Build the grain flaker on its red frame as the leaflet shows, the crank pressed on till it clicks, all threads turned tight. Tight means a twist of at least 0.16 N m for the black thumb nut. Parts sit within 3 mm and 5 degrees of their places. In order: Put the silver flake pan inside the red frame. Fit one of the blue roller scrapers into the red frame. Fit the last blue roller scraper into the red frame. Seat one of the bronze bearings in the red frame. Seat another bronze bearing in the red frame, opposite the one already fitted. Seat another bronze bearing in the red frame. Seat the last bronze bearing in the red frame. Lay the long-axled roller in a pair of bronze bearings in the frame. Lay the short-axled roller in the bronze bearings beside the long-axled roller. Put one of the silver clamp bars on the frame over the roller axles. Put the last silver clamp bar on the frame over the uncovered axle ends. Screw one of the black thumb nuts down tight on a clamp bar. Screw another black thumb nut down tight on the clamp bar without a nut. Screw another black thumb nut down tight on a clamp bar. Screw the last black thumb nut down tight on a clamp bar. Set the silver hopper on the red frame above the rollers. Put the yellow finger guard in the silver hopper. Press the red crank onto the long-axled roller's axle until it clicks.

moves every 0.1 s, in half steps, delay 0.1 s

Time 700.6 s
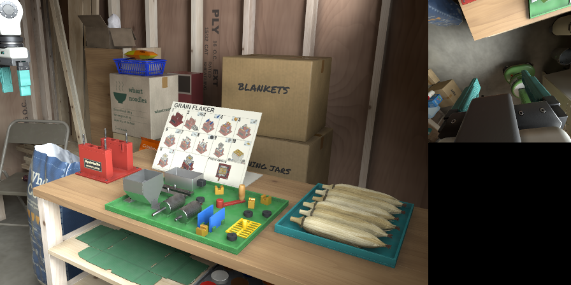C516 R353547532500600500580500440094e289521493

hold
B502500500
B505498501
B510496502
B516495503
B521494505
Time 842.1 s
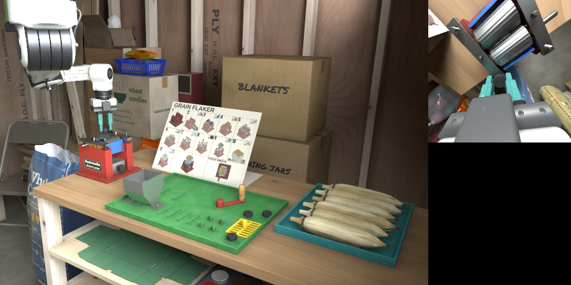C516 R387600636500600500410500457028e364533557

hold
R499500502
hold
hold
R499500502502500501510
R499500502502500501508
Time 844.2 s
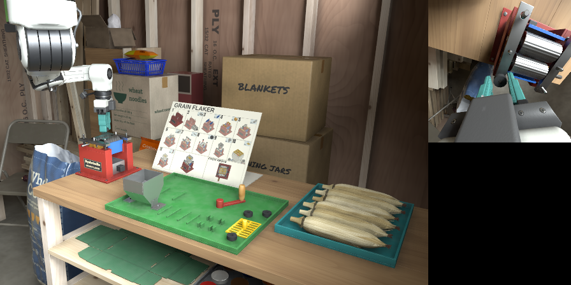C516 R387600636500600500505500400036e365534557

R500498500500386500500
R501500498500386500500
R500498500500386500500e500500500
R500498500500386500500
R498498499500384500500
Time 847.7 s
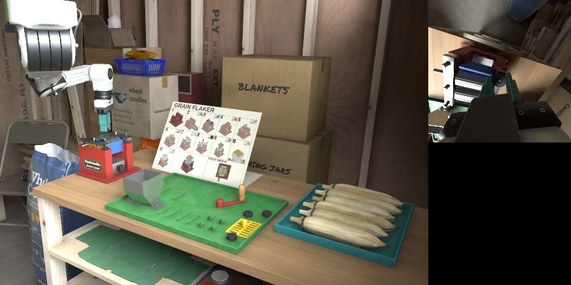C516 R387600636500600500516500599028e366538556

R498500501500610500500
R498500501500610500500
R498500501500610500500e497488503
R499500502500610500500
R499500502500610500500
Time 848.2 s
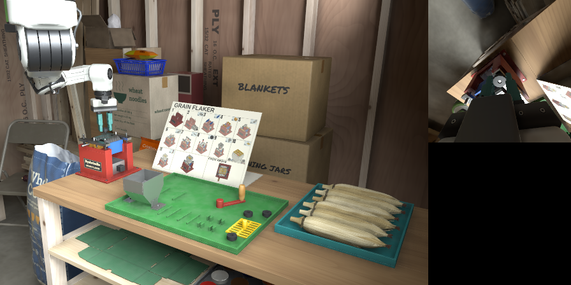C516 R387600636500600500591500542028e365537556

R499498502500610500500
R499498502500610500500
R499498502500610500500e499490502
R499498502500610500500
R499498502500610500500
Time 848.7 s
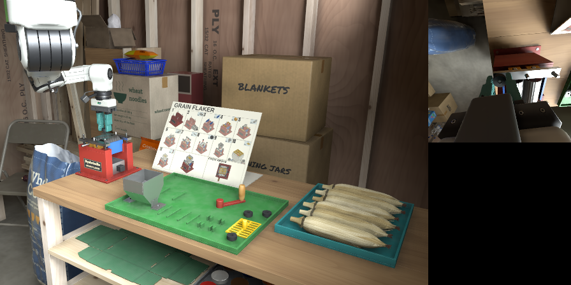C516 R387600636500600499585500448028e365535557

R499498502501610498500
R501498502501610498500e499490504
R501498502500610500500
R501498502500610500500
R502498501500610500500
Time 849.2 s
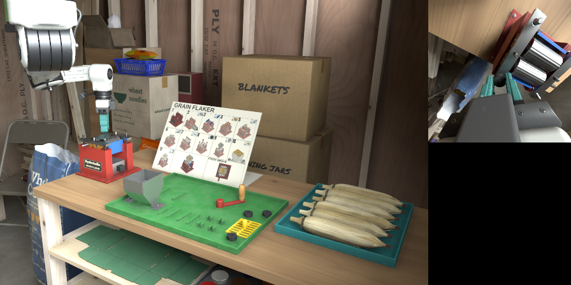C516 R387600636500600500504500400028e364534557

R502498501500610500500
R500498500498610499500
R500498500498610499500e501490502
R500498500500610500500
R500498500500610500500
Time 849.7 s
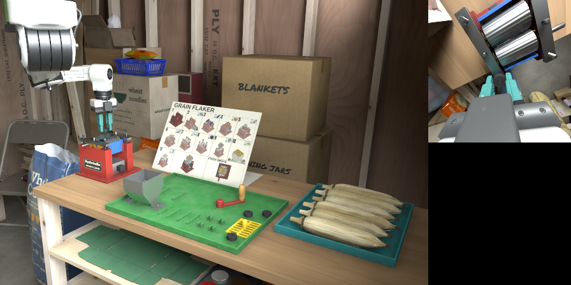C516 R387600636500600500419500441028e364533557

R500498500500586500500
R500498500500544500500
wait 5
R498496499
hold
hold
R498496499500500500510
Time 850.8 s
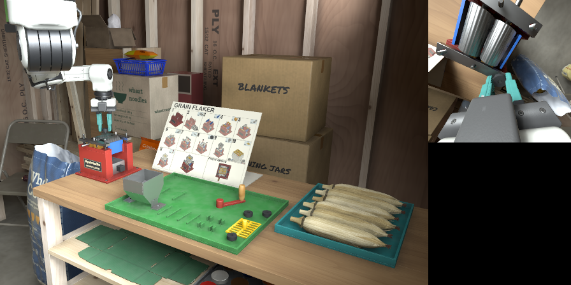C516 R387600636500600500401500486028e364533557

R498496499500500500508
hold
hold
R502500499500492500500
R502502499500476500500
R500502500500450500500e501496502
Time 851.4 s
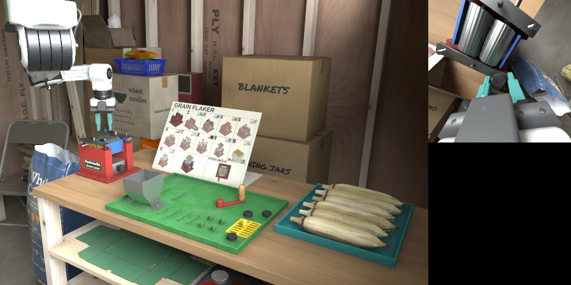C516 R387600636500600500401500484036e364532557

R500500500500418500500
R500498500500394500500
R501500498500386500500
R500500500500386500500
R500500500500386500500e502500501
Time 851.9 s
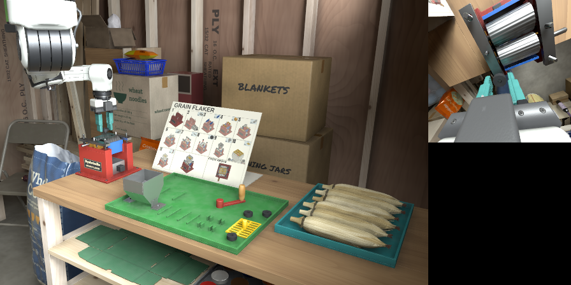C516 R387600636500600500438500422036e364533557

R500500500500386500500
R500498500500386500500
R501500498500386500500
R501500498500386500500
R500500500500384500500e500500500
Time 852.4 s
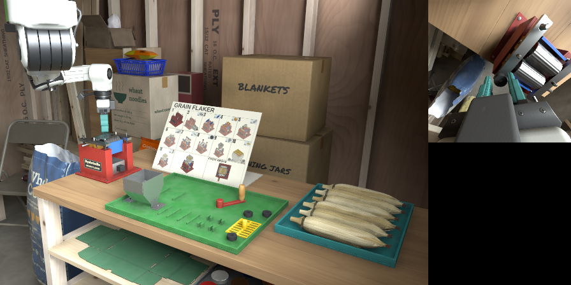C516 R387600636500600500535500406036e365534557

R500498500500384500500
R500498500499386502500
R501498498500386500500
R500500500500386500500
R498500499500386500500e502502501
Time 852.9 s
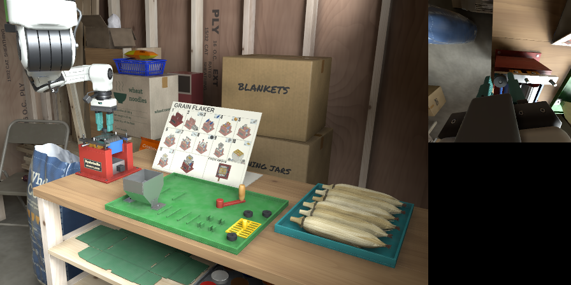C516 R387600636500600500598500482036e365536557

R501500498500386500500
R500498500500386500500
R500500500500386500500
R502498501500386500500e504504501
R501500498500386500500
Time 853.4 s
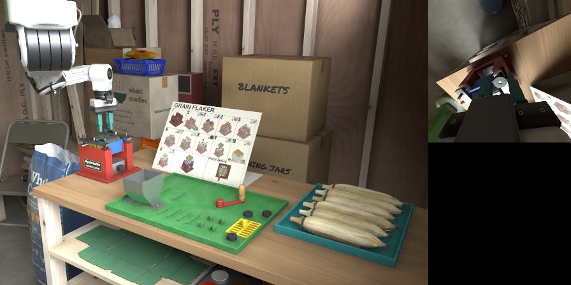C516 R387600636500600500566500575036e366537556

R501500498500386500500
R500500500500386500500e501504498
R500498500500386500500
R500498500502384501500
R502500499500384500500
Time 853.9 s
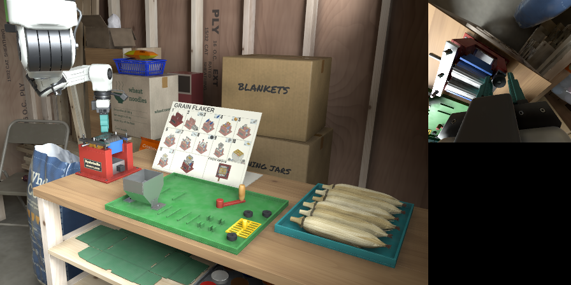C516 R387600636500600500470500595036e366538556

R500500500500410500500
R500500500499454502500
hold
hold
R498498499500502500464
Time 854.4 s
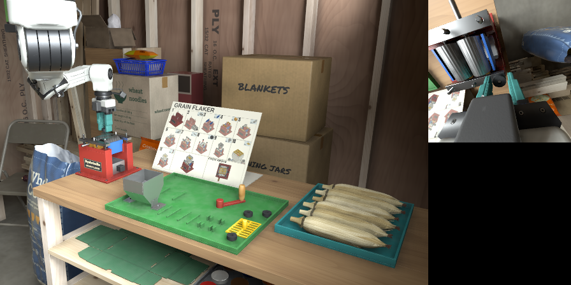C516 R387600636500600500420500560036e367540556

hold
hold
hold
hold
hold
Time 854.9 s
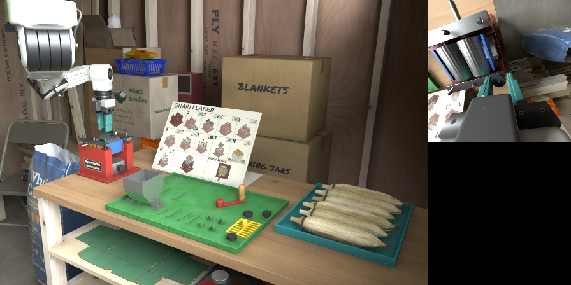C516 R387600636500600500420500561030e367540556

hold
hold
R498500501502522501500e496494501
R498500501500564500500
R498500501500596500500
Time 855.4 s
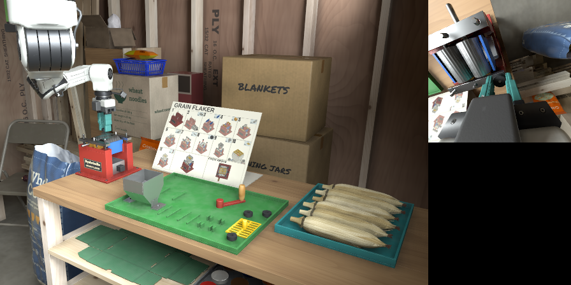C516 R387600636500600500428500569028e367540556

R498500501500608500500
R498500501500610500500e494490500
R498500501501610498500
R498500501500610500500
R498500501500612500500
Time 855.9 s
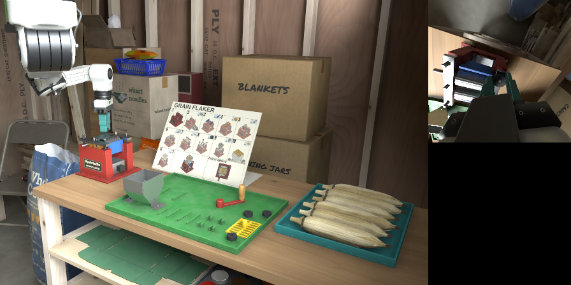C516 R387600636500600500515500599028e366538556

R498500501500612500500
R498500501500610500500e499488504
R498500501500610500500
R498500501500610500500
R498500501500610500500
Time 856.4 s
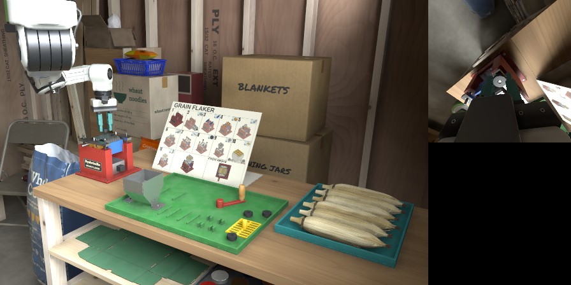C516 R387600636500600499591500542028e365536556

R498500501502610501500
R498498501502610501500e495490503
R498498501500610500500
R498498501500612500500
R498498501500612500500
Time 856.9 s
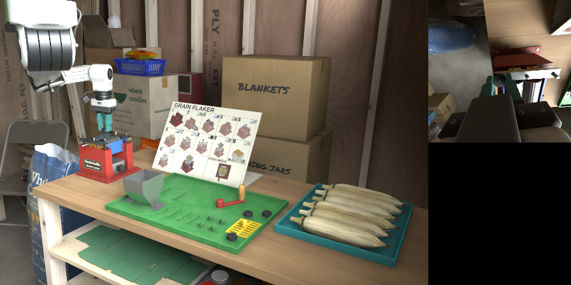C516 R387600636500600500586500448028e365535557

R499498502500610500500
R499498502500610500500e499490502
R499498502500610500500
R498498501500610500500
R498498501498610499500
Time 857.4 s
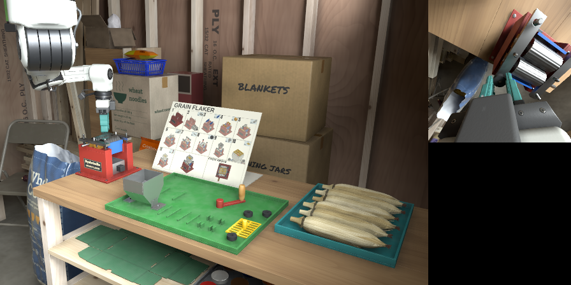C516 R387600636500600500505500400028e364534557

R498498501498610499500
R499498502500612500500e499490504
R499498502500612500500
R498498501500610500500
R498498501500610500500
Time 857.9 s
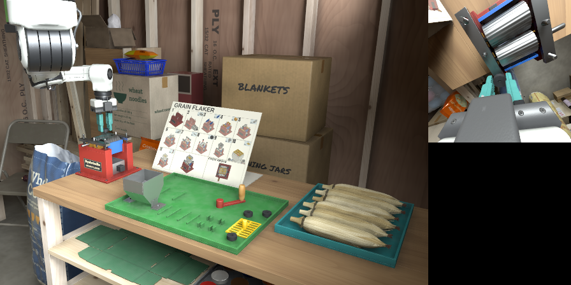C516 R387600636500600500419500441028e364533557

R498498501500586500500
R498498501500546500500
hold
hold
hold
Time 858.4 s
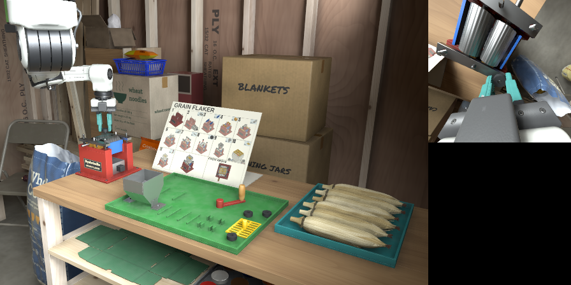C516 R387600636500600500401500486028e365533557

R498498501500500500510
R498498501500500500508
hold
hold
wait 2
R501500498500492500500
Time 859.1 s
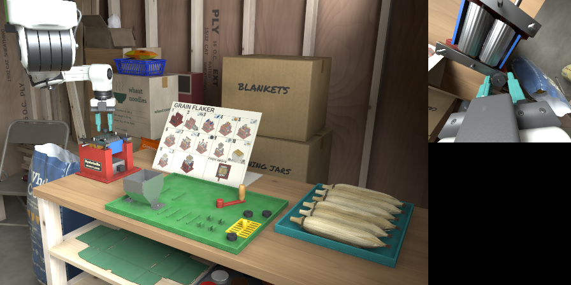C516 R387600636500600500401500486036e365532557

R501500498500478500500
R500500500502450501500e496496499
R500500500502416501500
R500500500500394500500
R501500498500386500500
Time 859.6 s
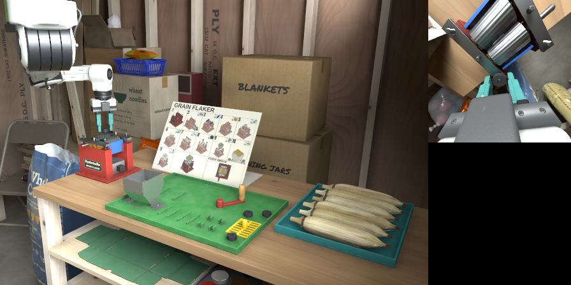C516 R387600636500600500417500444036e364532557

R500498500500386500500
R500498500500386500500e502500501
R502500501500386500500
R501500498500386500500
R501500498500386500500
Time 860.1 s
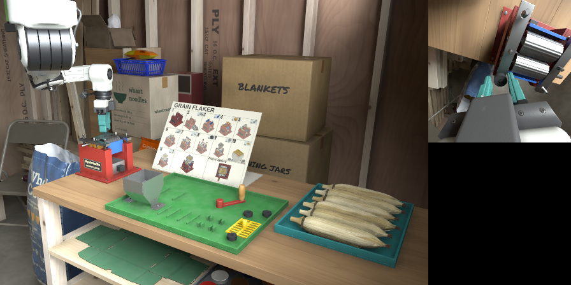C516 R387600636500600500505500400036e365533557

R500500500500386500500e500500500
R500498500500386500500
R498498499500386500500
R500498500500384500500
R500500500500384500500
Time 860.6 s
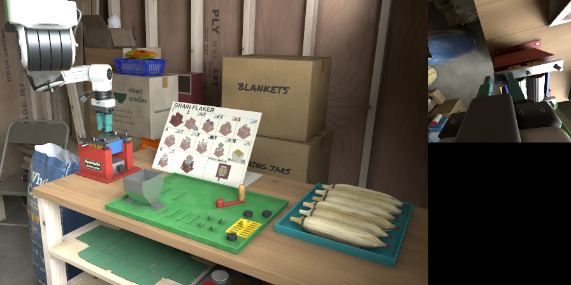C516 R387600636500600500588500453036e365535557

R501500498500386500500e501502502
R501500498500386500500
R500498500500386500500
R500500500500386500500
R500500500500386500500
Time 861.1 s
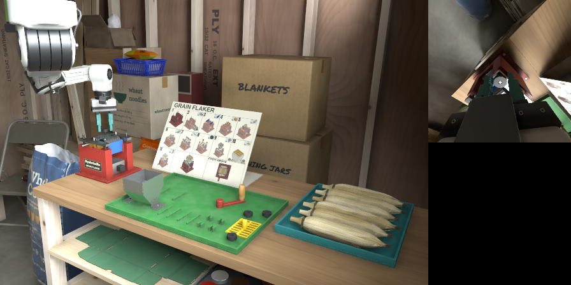C516 R387600636500600500586500551036e365536556

R502500499500386500500e502502501
R502500499500386500500
R500498500500386500500
R500498500500386500500
R500500500500386500500e501504498
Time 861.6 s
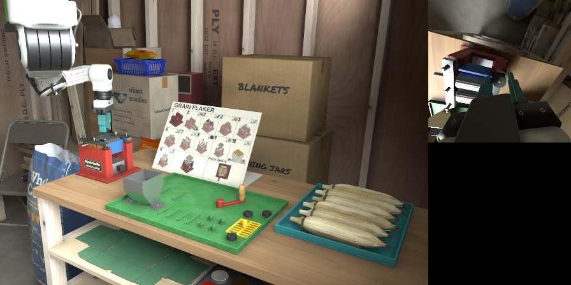C516 R387600636500600500500500600036e366538556

R500500500500386500500
R498498499500384500500
R501498498500410500500
R500500500499454502500
R500500500
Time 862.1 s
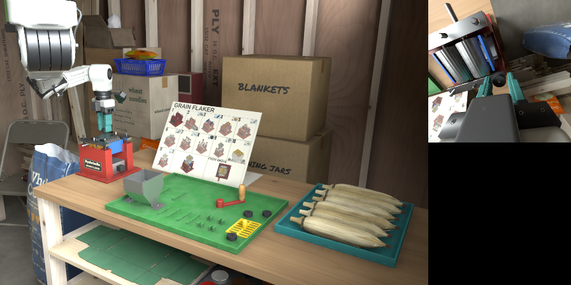C516 R387600636500600500421500562036e367540556

hold
R501498498502500501464
hold
R498500499
hold
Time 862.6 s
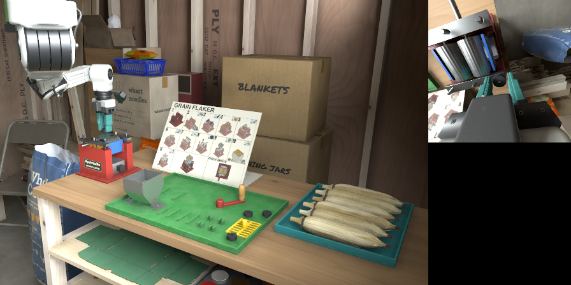C516 R387600636500600500420500560032e367540556

hold
hold
R499500502500524500500
R498500501500566500500
R498500501500598500500e495488503
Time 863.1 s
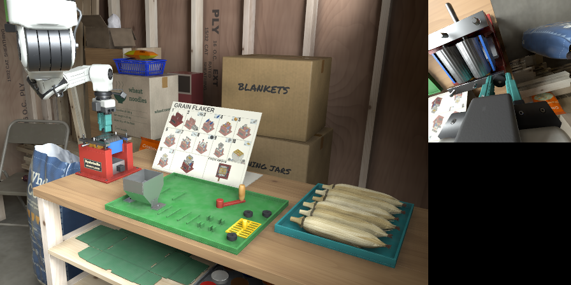C516 R387600636500600500428500569028e367540556

R498500501500608500500
R498500501500610500500
R498500501500610500500
R498500501500610500500
R498500501498610499500e501486504
